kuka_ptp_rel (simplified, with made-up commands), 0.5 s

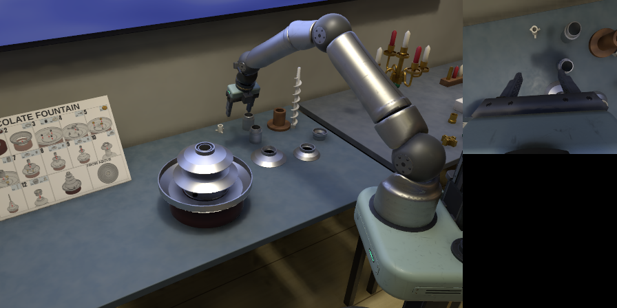R joints 56 51 5 74 -12 37 19, 455 -573 161, 15 -30 -94, -90 -44 0, 74. Torso joints 504. Base. Camera 476 828 874, 0 -84 -54, -100 -1 1

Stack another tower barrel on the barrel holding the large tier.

PTP_REL {A1 7.18, A2 12.01, A3 1.61, A4 -16.31, A5 0.53, A6 -2.01, A7 -8.79}
